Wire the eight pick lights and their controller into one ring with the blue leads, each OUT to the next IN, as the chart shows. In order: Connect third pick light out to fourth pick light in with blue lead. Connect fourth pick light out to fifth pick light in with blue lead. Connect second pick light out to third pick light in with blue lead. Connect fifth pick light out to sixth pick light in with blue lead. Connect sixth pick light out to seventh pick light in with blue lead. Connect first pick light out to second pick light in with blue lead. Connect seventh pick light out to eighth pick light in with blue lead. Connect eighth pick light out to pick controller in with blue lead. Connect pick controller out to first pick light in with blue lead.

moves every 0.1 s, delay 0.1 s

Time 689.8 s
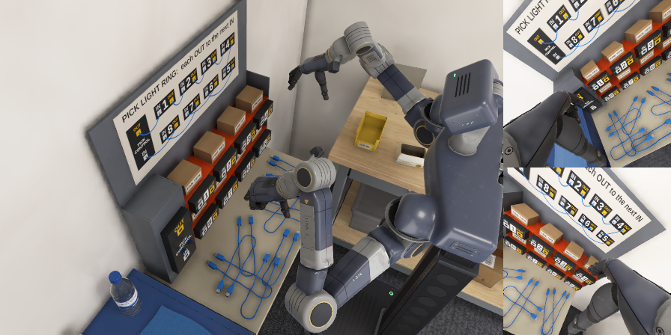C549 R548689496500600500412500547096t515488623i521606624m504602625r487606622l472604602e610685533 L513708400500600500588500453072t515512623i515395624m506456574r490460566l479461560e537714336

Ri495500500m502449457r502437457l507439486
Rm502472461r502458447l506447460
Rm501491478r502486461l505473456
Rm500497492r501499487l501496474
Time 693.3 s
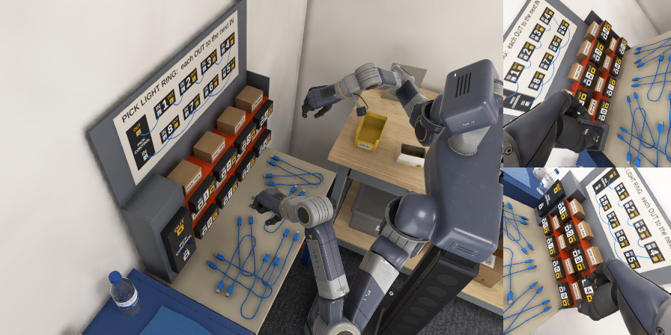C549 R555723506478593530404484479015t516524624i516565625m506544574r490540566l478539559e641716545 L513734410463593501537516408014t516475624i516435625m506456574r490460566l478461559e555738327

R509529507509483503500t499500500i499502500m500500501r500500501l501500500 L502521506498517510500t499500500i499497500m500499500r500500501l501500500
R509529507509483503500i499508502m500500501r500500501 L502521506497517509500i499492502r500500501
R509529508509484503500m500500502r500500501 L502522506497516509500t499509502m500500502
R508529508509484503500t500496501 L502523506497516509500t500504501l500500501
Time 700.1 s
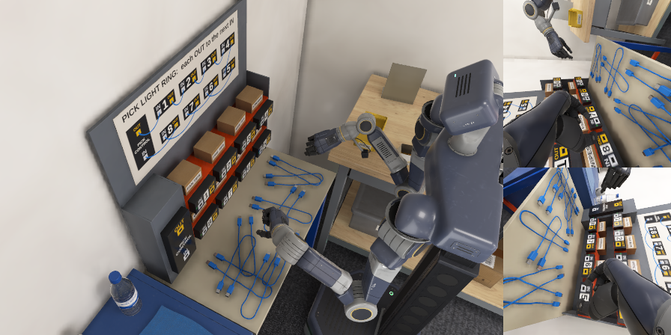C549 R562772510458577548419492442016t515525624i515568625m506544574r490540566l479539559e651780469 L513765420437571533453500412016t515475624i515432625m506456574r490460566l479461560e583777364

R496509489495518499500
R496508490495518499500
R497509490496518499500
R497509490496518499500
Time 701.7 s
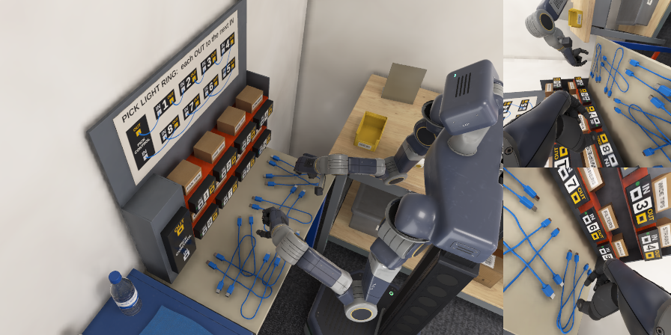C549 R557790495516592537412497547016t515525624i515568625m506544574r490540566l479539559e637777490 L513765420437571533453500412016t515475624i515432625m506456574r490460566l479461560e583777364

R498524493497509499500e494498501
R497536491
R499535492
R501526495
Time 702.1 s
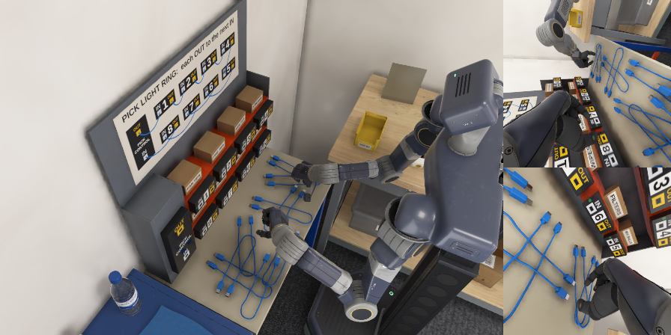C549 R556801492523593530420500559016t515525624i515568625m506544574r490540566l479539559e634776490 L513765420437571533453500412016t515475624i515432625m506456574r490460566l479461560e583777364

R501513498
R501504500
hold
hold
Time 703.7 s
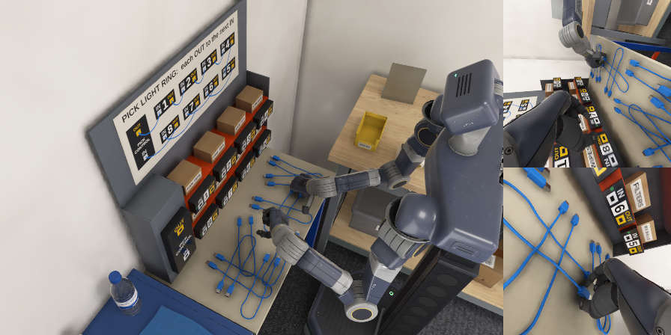C549 R556815491522593531419500559007t515531624i516564624m506544573r490540565l479539558e640778486 L513765420437571533453500412016t515475624i515432625m506456574r490460566l479461560e583777364

R501500500t503522491i503479492m500500497r500500497l500500498
R501499499500499500500t504528487i504473487m500500497r500500497l500500498
R499494498500496500500t504524490i504476490m500500497r500500497l500500498
R497489497500492500500t502517494i502483494m500500497r500500497l501501498
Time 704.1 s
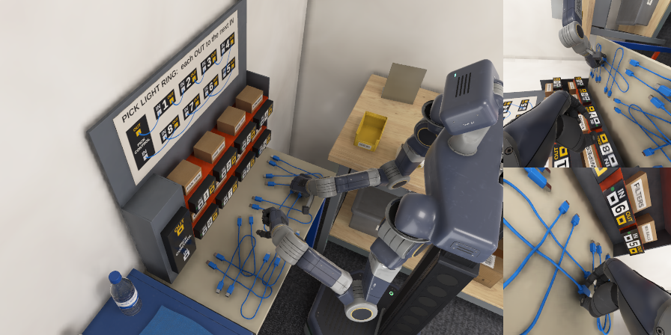C549 R555815490521593531418500558001t515536622i517560624m506544569r490540561l479539555e640778486 L513765420437571533453500412016t515475624i515432625m506456574r490460566l479461560e583777364

R494485495500487500500t501509497i501490497m500500497l501501498
R491485493500483500500m500500497r500501497l500501498
R491489493500481500500t502510497m500500497l500501498e505500503
R493493495500481500500t502513496i502488496
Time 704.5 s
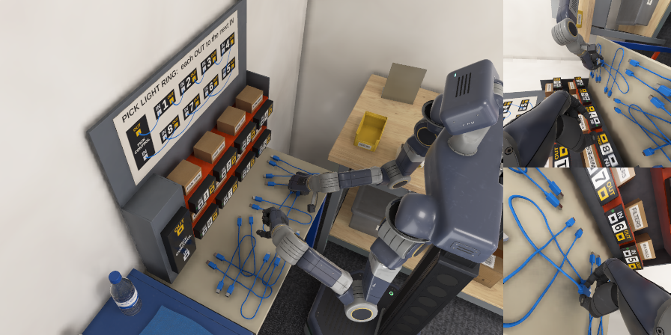C549 R552809488515593535408500539003t515534623i516560624m506544565r490540558l479540552e641778486 L513765420437571533453500412016t515475624i515432625m506456574r490460566l479461560e583777364

R494496496500482501500
R494497495500482501500t501515496i502486496m500501499r499501499l500501499
R493498494500481500500t502518494i503483494
R492499494500481500500t503521492i504479492r499501499
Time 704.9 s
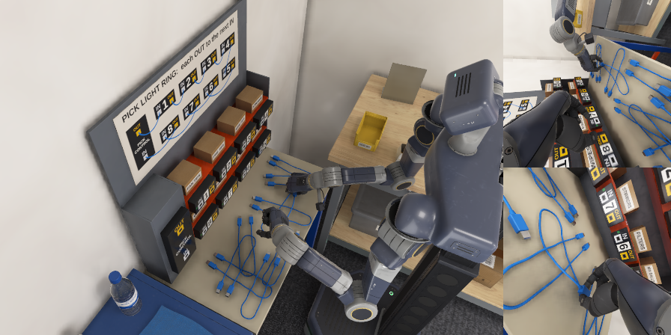C549 R548807486504593537401500512002t515535623i516561624m507544563r490541557l479541551e644779485 L513765420437571533453500412016t515475624i515432625m506456574r490460566l479461560e583777364

R492500495500481500500t502517494i503482493r500502499
R493500495500481500500t503520492i503479491
R493499495499481500500t503524490i503476489e500498510
R493499495499481500500t503521492i503480492e498497515
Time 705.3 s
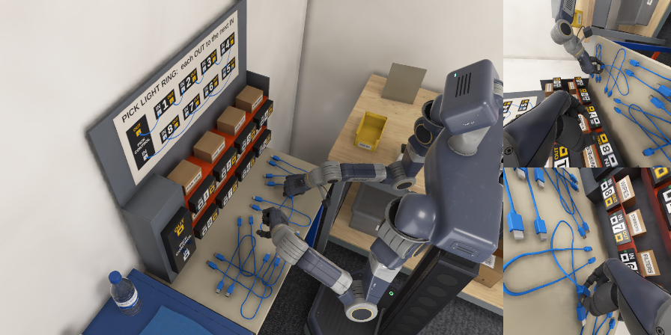C549 R544807484494593537401500483002t514535623i516560624m507545563r490543556l478542551e646779485 L513765420437571533453500412016t515475624i515432625m506456574r490460566l479461560e583777364

R492500495500482500500t503517493i503483493e496496517
R492500495500482500500t503521492i504480492e494495519
R492499495500481501500t502513495i502487495m500501499e493493522
R493499495500481500500t502514495i502486495
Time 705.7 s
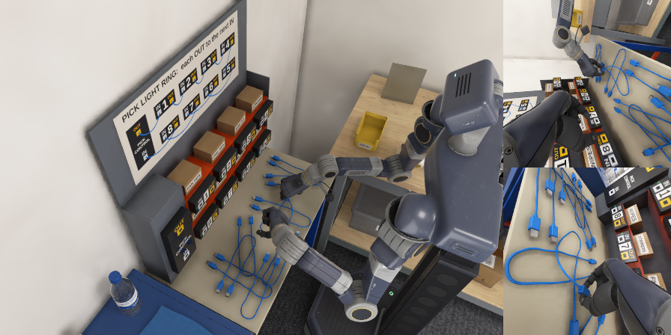C549 R539807481484593534410500456002t514535623i517560625m507545563r490543556l478542551e644777492 L513765420437571533453500412016t515475624i515432625m506456574r490460566l479461560e583777364

R493499495499481500500
R492499495499481500500t502512496i502488496
R492500496500482500500t503516495i502484494
R492500495500482500500t503519493i503481492m500499501 L501500500
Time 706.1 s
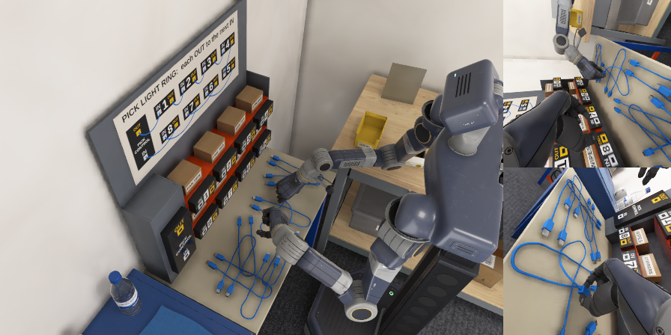C549 R535807479475593528426501432003t514535623i516560625m507546562r490543556l478542551e640772503 L513765420437571533453500412016t515475624i515432625m506456574r490460566l479461560e583777364

R493500495499481500500t504523491i504478490
R493501496499481500500t504526489i505475489
R494502497500482500500t505529487i503473486
R495503497500484500500t506529486i501471485 L501499500
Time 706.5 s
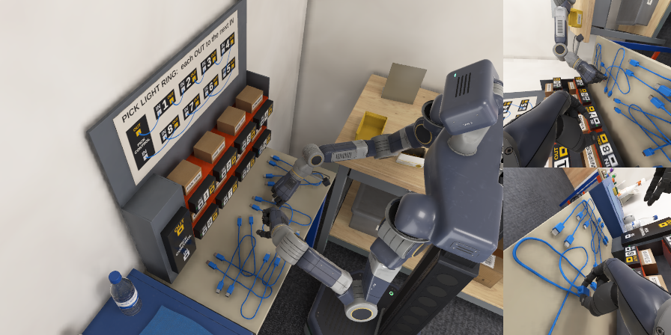C549 R531808477468593520448501414002t513536623i517560624m507545563r490543556l478542551e633767511 L513765420437571533453500412016t515475624i515432625m506456574r490460566l479461560e583777364

R494506496499487500500t506527488i505474488
R492510495499490500500t505520492i503481492m500501499
R493513495500492500500t504511496i501488496
R495513497500494500500
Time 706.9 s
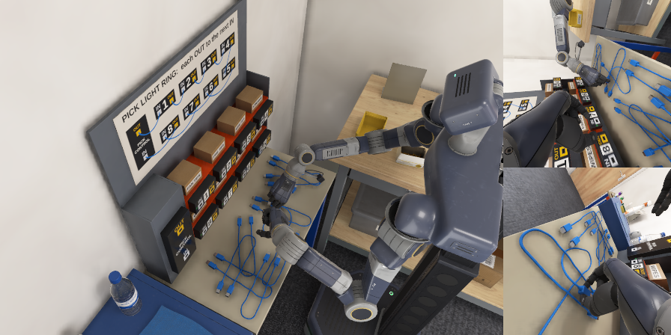C549 R528811475465593513465500406002t514535623i516560624m507545562r490543556l478542551e627763514 L513765420437571533453500412016t515475624i515432625m506456574r490460566l479461560e583777364

R498508498500497501500t504513496
R500502499500499501500t503513496i502488496
Rt501515496i502487496
hold
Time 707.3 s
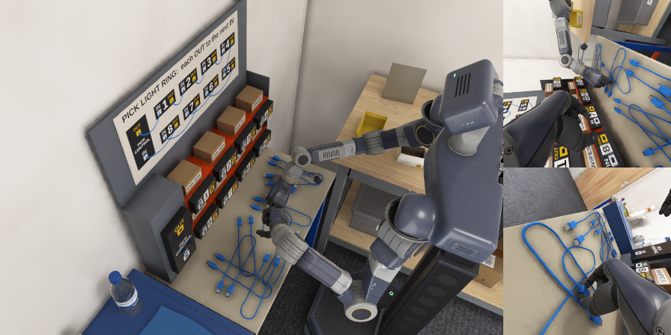C549 R526814474464593512469500405004t516534624i516560624m507546562r490543556l478542551e624762513 L513765420437571533453500412016t515475624i515432625m506456574r490460566l479461560e583777364

hold
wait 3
Rt502514495m500499501
Rt502509497i502490497m500500502r500499502l500499501
Rt501499499i501499499m500498506r500498506l501498505
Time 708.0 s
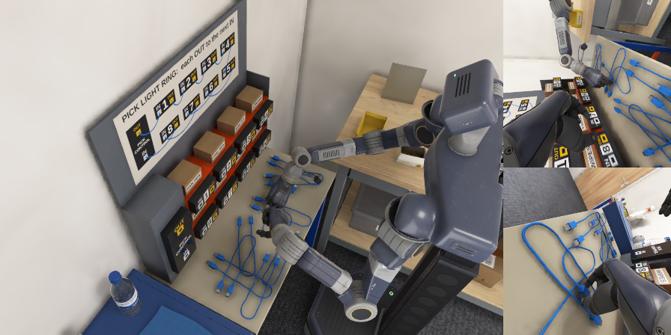C549 R526814474464593512469500405003t515535624i516561625m507545562r490543556l478542551e624762513 L513765420437571533453500412016t515475624i515432625m506456574r490460566l479461560e583777364

Rt500492500i499506500m500497508r500499506l501498508
Rt500492500i499507500m499499509r500498508
Rt500492501i499506501r500499505
Rt500497501m500501504r500499503l500500502
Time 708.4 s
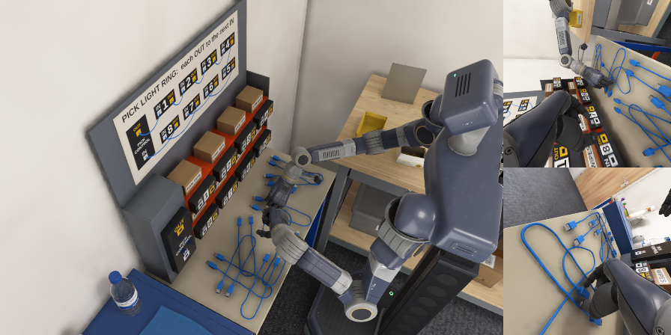C549 R526814474464593512469500405012t515528624i515567625m506543572r490541564l479539558e624762513 L513765420437571533453500412016t515475624i515432625m506456574r490460566l479461560e583777364

Ri500500501r500500501
R501499500t500501500i500499500
R501493500
R501487500
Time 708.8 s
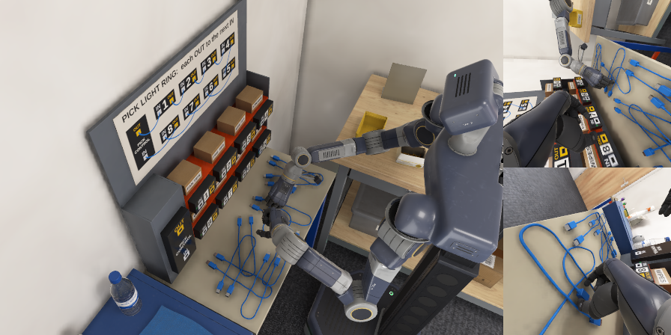C549 R527814474464593512469500405014t515526625i515568626m507543574r490540566l479539560e624762513 L513765420437571533453500412016t515475624i515432625m506456574r490460566l479461560e583777364

R501481500
R502479500e497492508
R501481500
R501486500
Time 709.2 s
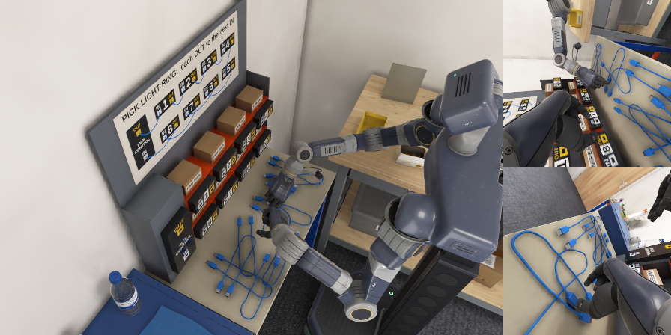C549 R527806474464593512469500405014t515526625i515568626m507543574r490540566l479539560e624760515 L513765420437571533453500412016t515475624i515432625m506456574r490460566l479461560e583777364

R501492500
hold
R501499500
hold
R503499499t500499500i500501500 L502500502
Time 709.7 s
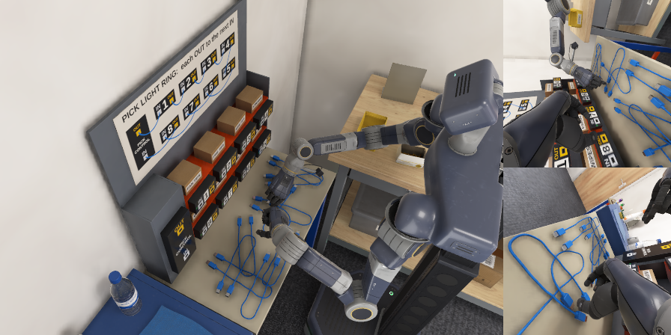C549 R527803474464593512469500405014t515526625i515568626m507543574r490540566l479539560e623759516 L513765420437571533453500412016t515475624i515432625m506456574r490460566l479461560e583777364

R513499498 L504502511500498500500
R525499498 L507504524500496500500
R538496503500499501500 L510507538500495500500
R545492510500497503500 L512510548500494500500
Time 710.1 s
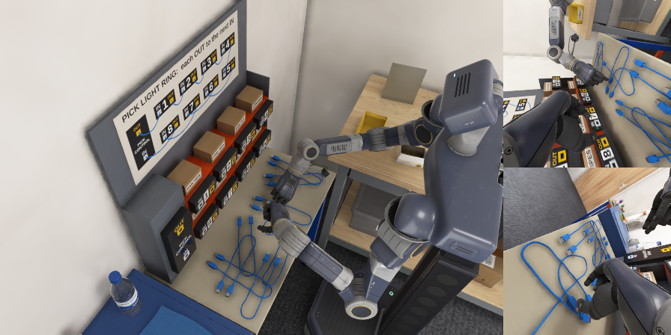C549 R534803474464593512469500405015t515526625i515568626m507543574r490540566l479539560e628761516 L514767427436571531457500410016t515475624i515432625m506456574r490460566l479461560e585778366

R542485522501494507500e548507500 L514510552500493500500
R535481533502491510500 L514510553500492501500
R529479540502489511500 L513511553501492501500
R526478542501489511500 L512511552501492500500
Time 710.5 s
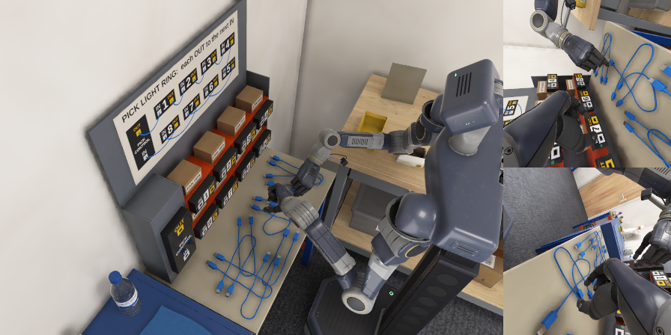C549 R550796485452587509479499402015t515526625i515568626m507543574r490540566l479539560e649765515 L520772450433571523467500406016t515475624i515432625m506456574r490460566l479461560e586778370

R525478544502490511500 L512511552500492500500
R523478543502490511500 L512511552500493501500
R518482542502489512500 L513511553501493501500
R510488542502489511500e506489512 L512511553501492500500
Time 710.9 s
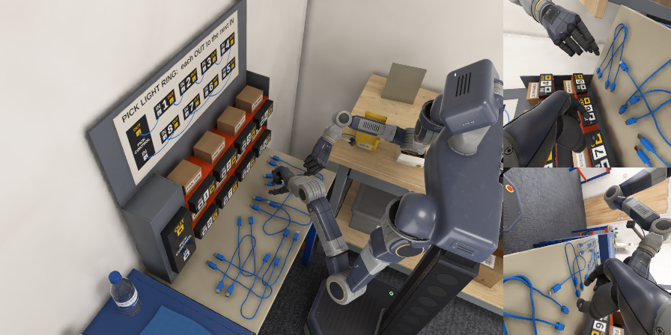C549 R560786503436577503494499400015t515526625i515568626m507543574r490540566l479539560e662763516 L525777472431571515478499402016t515475624i515432625m506456574r490460566l479461560e575776375

R496499539501493507500e493488517 L511513552501492500500
R481509534500497503500e480489518 L510517550501492501500
R470518527500499501500e470491517 L506526544501493501500
R464524522e464491514 L502535536501495500500
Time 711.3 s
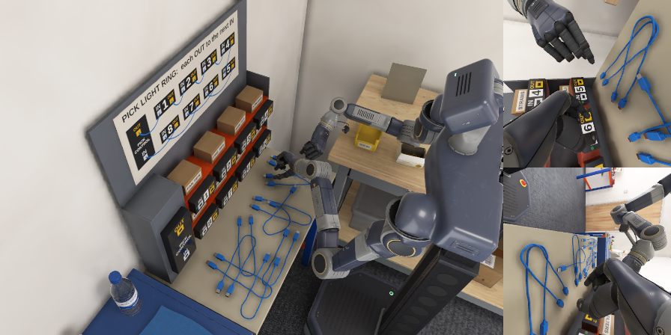C549 R555787519429571497504499400015t515526625i515568626m507543574r490540566l479539560e660759521 L530784495429571507490499401016t515475624i515432625m506456574r490460566l479461560e565771390

R463529518e461492510 L497543524
R466531516e461493506 L494546513
R475527512e469495502 L494540505
R485520507 L495529501
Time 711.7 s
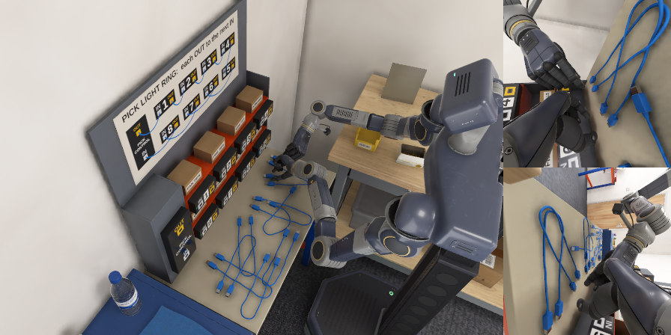C549 R540800528429571496504499400015t515526625i515568626m507543574r490540566l479539560e644755526 L528803505429571505493500400016t515475624i515432625m506456574r490460566l479461560e565769399

R494510503 L497514499
L500504499
hold
hold
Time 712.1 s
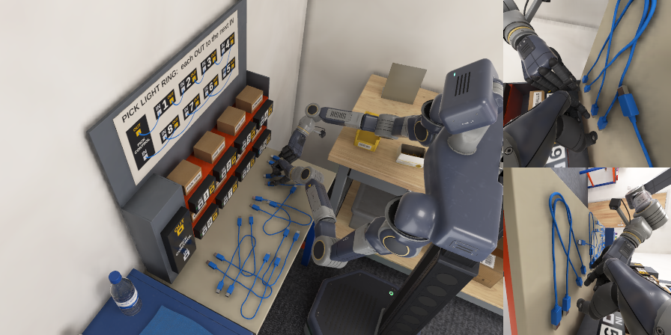C549 R537804529429571497504500400015t515526625i515568626m507543574r490540566l479539560e638755526 L527808505429571505493500400016t515475624i515432625m506456574r490460566l479461560e566769399

R500500498
hold
L499499498
R501499499 L498499498
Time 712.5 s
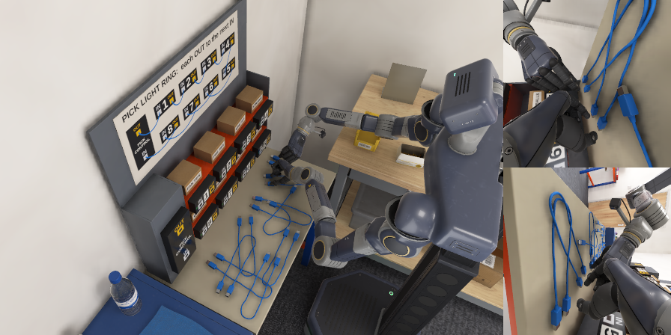C549 R537805529429571497504500400015t515526625i515568626m507543574r490540566l479539560e638755526 L527808505430571505493500400016t515475624i515432625m506456574r490460566l479461560e566769399

hold
L500499499
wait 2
L501504498500499500500t500496500i500502500
L502509498t501492499i501506499m500500498r500500498l500500498
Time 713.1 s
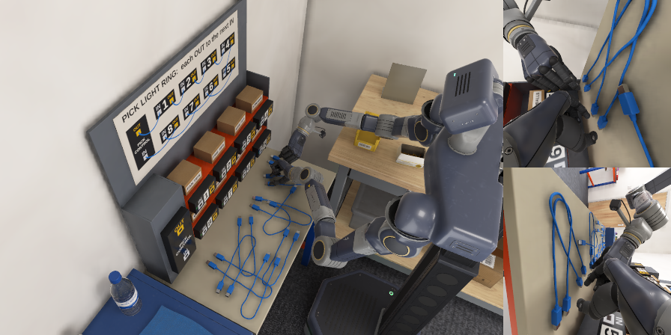C549 R537805529429571497504500400015t515526625i515568626m507543574r490540566l479539560e638755526 L527808505430571505493500400016t515475624i515432625m506456574r490460566l479461560e566769399

L502511499t500497500i500502500m500500501r499500500l500500499
L501511499t500502500i499499500m500500501r500500501l500500501
L501510498r500500501l500500501
L501509498
